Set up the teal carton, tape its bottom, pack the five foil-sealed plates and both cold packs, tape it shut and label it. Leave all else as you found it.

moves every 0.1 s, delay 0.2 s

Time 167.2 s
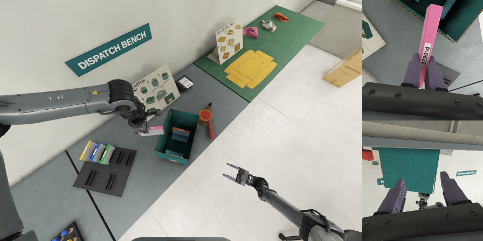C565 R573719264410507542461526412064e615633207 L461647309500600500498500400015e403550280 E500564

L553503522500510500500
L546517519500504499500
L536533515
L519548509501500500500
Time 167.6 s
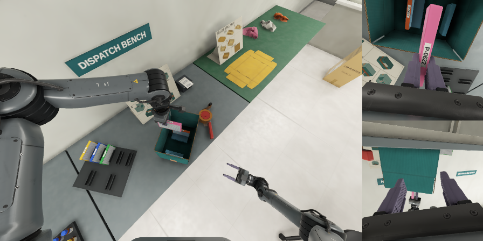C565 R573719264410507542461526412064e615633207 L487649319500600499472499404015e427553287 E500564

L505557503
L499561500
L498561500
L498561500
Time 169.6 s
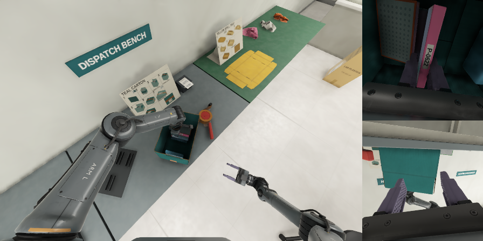C564 R573719264410507542461526412064e615633207 L493707323500600499472499404022e449592284 E500564

L497467492
L499445497
L500438497
L499438493
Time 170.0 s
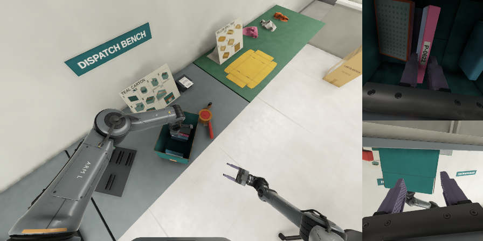C565 R573718263410507542461526412064e615632207 L492698320500600500472500404021e442582287 E500564

L495441491
L481448489
L466459485499498500503
L452477483499492500500
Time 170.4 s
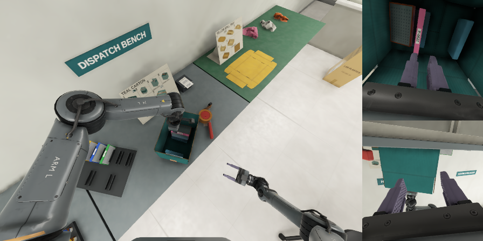C565 R573718264410507542461526412064e615632207 L491672318500600501472501404021e430565288 E500564

L445492483499485500506
L442500482499478500500
L442504482500474500503
L442510483500472500500
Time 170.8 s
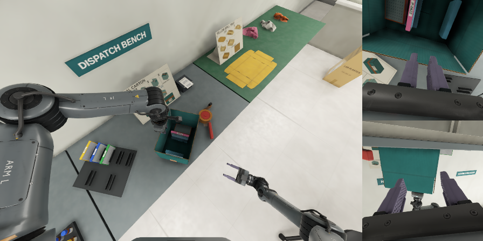C565 R573719264410507542461526412064e615632207 L466663310500600500493500400027e406561282 E500564

L444515484500472500504
L445518484500472501500
L446521484499472501503
L446522484499473500500
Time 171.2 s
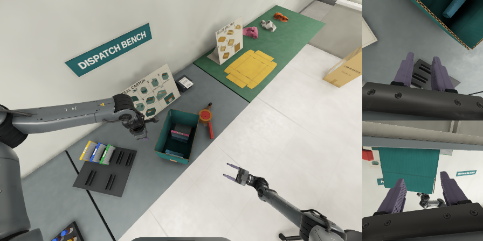C565 R573719264410507542461526412064e615633207 L441669303500600501536500407034e384566270 E500564

L446522484500473500504e467509465
L446521484501472500500e471508464
L446522484500472500500e474508464
L445522484500473500500e478508465
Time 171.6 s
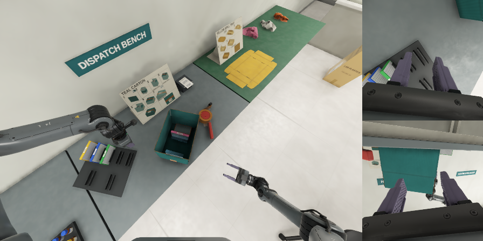C565 R573719264410507542461526412064e615632207 L420677296500600500567500426041e370570255 E500564

L446522484500473500500e481507466
L447521485500473500500
L446521484500475500500
L446521484500485501500
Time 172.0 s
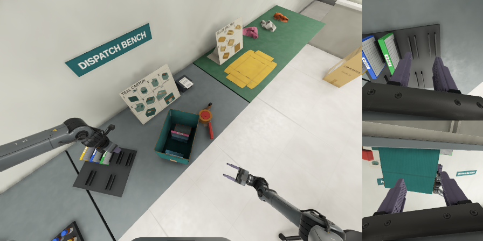C565 R573719264410507542461526412064e615633207 L393689289500600500594499466041e361574240 E500564

L450520485500495501500
L469512492501499500500
hold
L500500501
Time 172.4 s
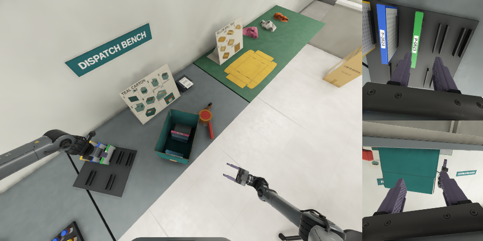C565 R573719264410507542461526412064e615633207 L372696283500600500598500480041e358576231 E500564

hold
L501502500
L501511500
L501522500
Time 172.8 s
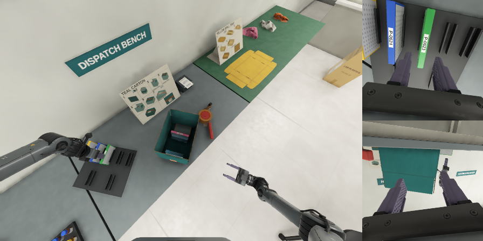C565 R573719264410507542461526412064e615633207 L372697283500600500598500480041e358576231 E500564

L501527500
L501526500
L500521500
L500514500500499500497
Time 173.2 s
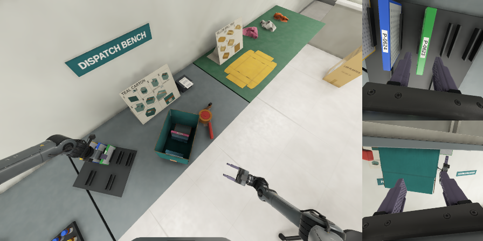C565 R573719264410507542461526412064e615633207 L373706283500600500598500479041e360580237 E500564

L500507500
hold
hold
L500500500500501500497
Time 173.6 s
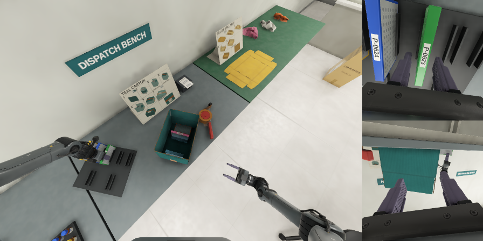C565 R573719264410507542461526412064e615633207 L373711283500600500598500480038e361583239 E500564

hold
L500500500500500500497
hold
L500500500500500500497
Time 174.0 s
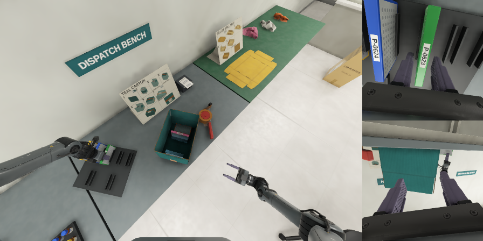C565 R573719264410507542461526412064e615633207 L373712283500600500598500480032e361583239 E500564

hold
L500500500500500500497
hold
L500500500500500500497
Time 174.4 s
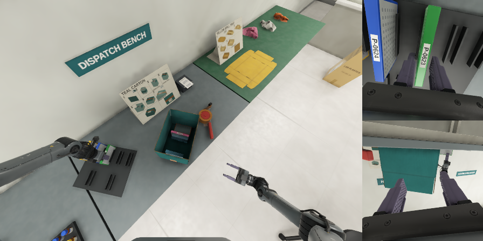C565 R573719264410507542461526412064e615633207 L373711283500600500598500480026e361583239 E500564

hold
L500500500500500500497
hold
L500500500500500500497
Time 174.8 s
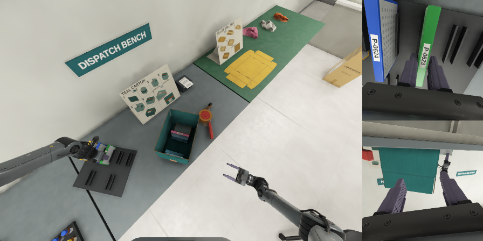C565 R573719264410507542461526412064e615633207 L373711283500600500598500480020e361583239 E500564

hold
L500500500500500500497
hold
L500500500500500500497
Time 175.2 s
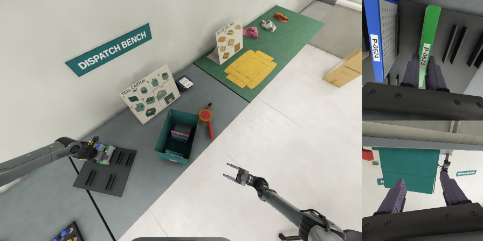C565 R573719264410507542461526412064e615633207 L373711283500600500598500480015e361583239 E500564

hold
L500498500
L500489500
L500477501
L500461501
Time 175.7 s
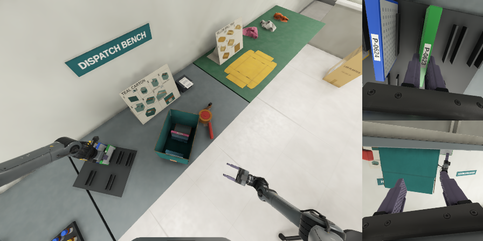C565 R573719264410507542461526412064e615633207 L373710283500600500598500480015e361581238 E500564

L501447500
L505442501
L513445504499501500500
L527454508499507500500
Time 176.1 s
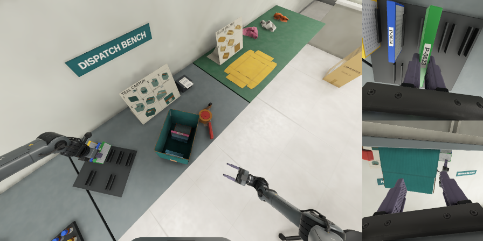C565 R573719264410507542461526412064e615633207 L374685284500600500598500480015e356574227 E500564

L540463511500515500500
L549472513500522500500
L553477515499527500500
L554479516499528500500e514491539
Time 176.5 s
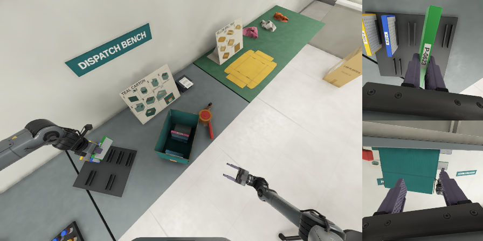C565 R573719264410507542461526412064e615633207 L390671287500600501592501460015e357570230 E500564

L553479515500528500500e518489538
L553479514500528500500e520490539
L553480514499528499500e524489540
L554479515500527499500e530481541
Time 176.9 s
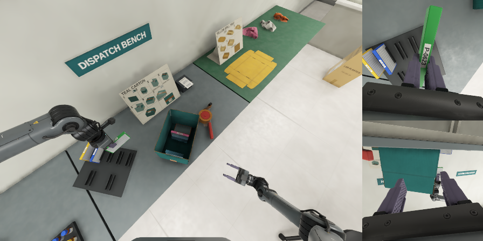C565 R573719263410507542461526412064e615633207 L416660295499600500562501421015e364566247 E500564

L553479515500527500500e533477540
L553479515500528500500e538473538
L553480515500528500500e541476535
L554483515500528500500e543483532
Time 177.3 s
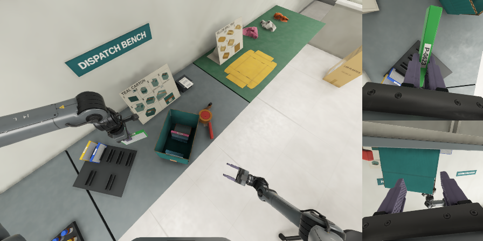C565 R573719264410507542461526412064e615633207 L440651301499600500523501403015e379557265 E500564

L555487515500527499500e546488529
L556491516500526499500
L557495516500524500500
L557500515500515500500
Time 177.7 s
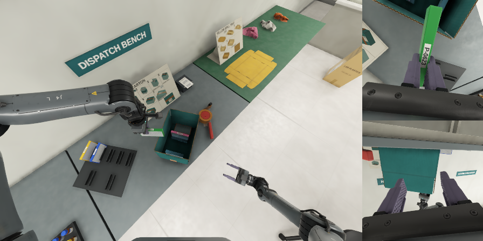C565 R573719264410507542461526412064e615633207 L462646307500600500486500401015e400550278 E500564

L555505515500506499500
L546520513
L534535510
L517549505
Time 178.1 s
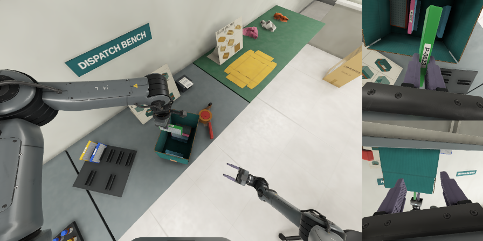C565 R573719264410507542461526412064e615633207 L486650313500600500472500404015e423553286 E500564

L504556502
L498559500
L498560500
L499560500
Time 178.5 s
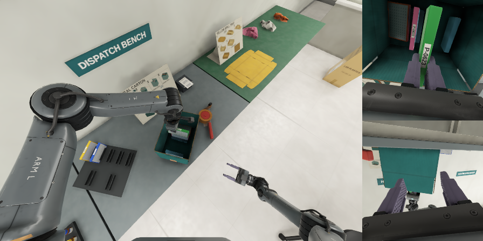C565 R573719264410507542461526412064e615633207 L490677314500600500472500404015e431568288 E500564

L499559499
L499559500
L499556500
L499538500
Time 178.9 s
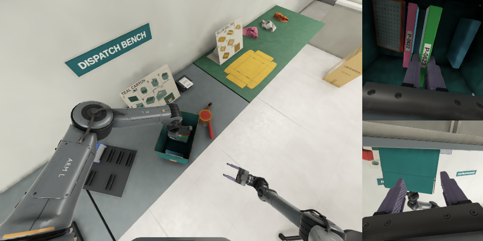C565 R573719264410507542461526412064e615633207 L490703314500600500472500404015e438585287 E500564

L499519500
L498514500
L498516499501500500510
L498517499500500500506
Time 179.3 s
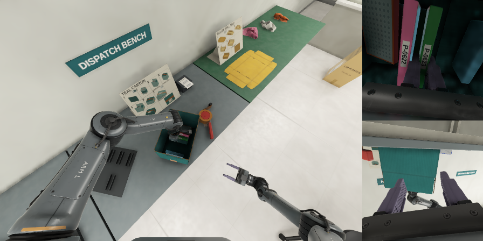C565 R573719264410507542461526412064e615633207 L491708315500600500472500404015e442591285 E500564

hold
hold
hold
hold
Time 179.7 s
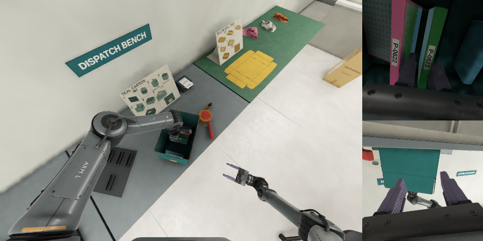C565 R573719264410507542461526412064e615633207 L491708315500600499472499404026e442592285 E500564

hold
L497516496
hold
hold
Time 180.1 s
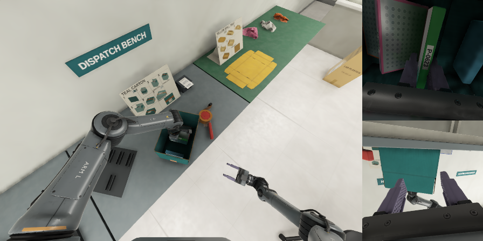C565 R573719264410507542461526412064e615633207 L491708315500600499472499404022e442591285 E500564

hold
L499489498
L501463498
L505442502
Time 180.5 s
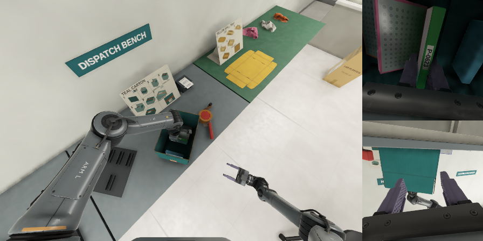C565 R573719264410507542461526412064e615633207 L490706314500600499472499404021e441590286 E500564

L506437502501500500500
L506438499
L501441497
L484449496
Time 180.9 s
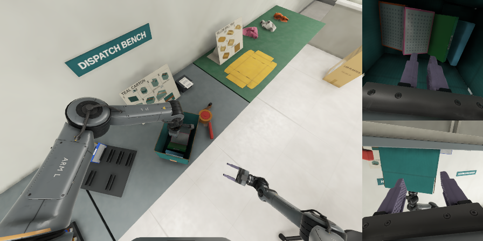C565 R573719264410507542461526412064e615632207 L493677314500600500472501404021e435573288 E500564

L466461492
L451479489499496500500
L443493488499490500504
L440502487499483500500
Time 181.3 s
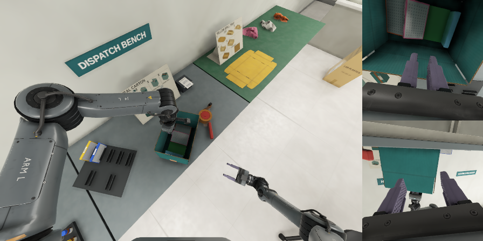C565 R573719264410507542461526412064e615633207 L477663311500600500477500403021e418562286 E500564

L440506487500478500507
L441510487500475501500
L442514488500474501504
L443517488500475500500
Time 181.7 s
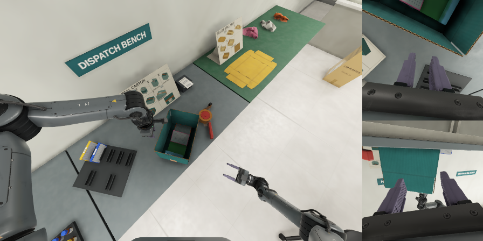C565 R573719264410507542461526412064e615633207 L453665306500600500506500400028e394563277 E500564

L443518488500475500503
L443519488500474500500
L443519488500474500503e468507466
L443519488500475500500e473505467
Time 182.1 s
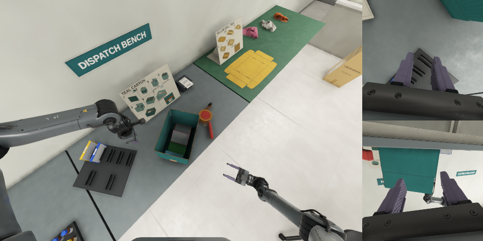C565 R573719264410507542461526412064e615633207 L428673301500600500544500410035e376568262 E500564

L443518489500475500503
L443518489500475500500
L443519488500475500500
L443519488500474500500
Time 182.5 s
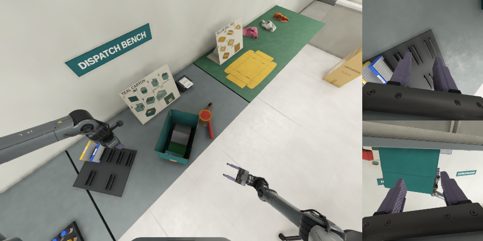C565 R573719264410507542461526412064e615633207 L402681296500600500575500434041e364571247 E500564

L443518488500475500500
L443518488500476501500
L443519489500478501500
L444518489500487500500
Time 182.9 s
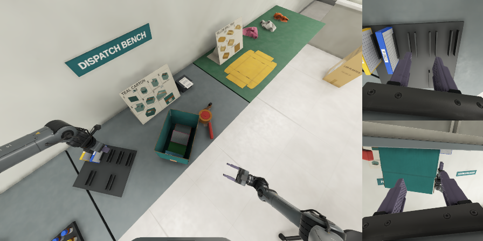C565 R573719264410507542461526412064e615633207 L373691290500600500596500472041e359574235 E500564

L447516489500495500500e498503494
L468510494e500500498
L490503499e500500500
Le500500499
